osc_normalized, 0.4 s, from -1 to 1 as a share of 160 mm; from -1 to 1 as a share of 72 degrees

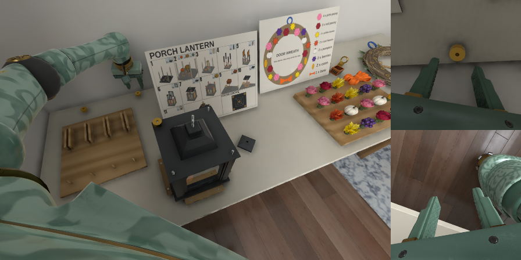R 300 -370 201, 1 0 -100, -99 12 -1, 48. L 585 519 58, 16 7 -98, -44 90 -1, 48. Base. Head 24 55. Camera 143 29 573, 52 23 -82, 40 -92 0

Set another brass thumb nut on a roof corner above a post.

[0.000, 0.000, 0.000, 0.000, 0.000, 0.000, 0.12, -0.004, -0.003, -0.102, 0.004, 0.002, 0.014, 0.12, 0.000, 0.000, 0.000, 0.000, 0.000]
